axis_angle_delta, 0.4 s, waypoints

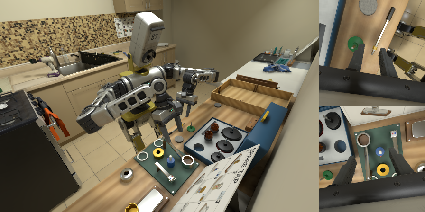R 496 -169 199, 34 4 -94, 12 -99 0, 68. L 350 56 105, 7 -26 -96, -97 -23 -1, 30. Base. Camera 810 -479 622, -66 52 -55, 65 76 -6

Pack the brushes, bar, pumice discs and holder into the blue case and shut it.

right position: 0.0 0.0 0.0; rotation: 0.24 -0.29 0.93 0.2
left position: -1.8 -0.6 -2.4; rotation: 0.04 0.08 -1.00 11.1; gripper: 3.1
base: -0.1 0.0 0.0
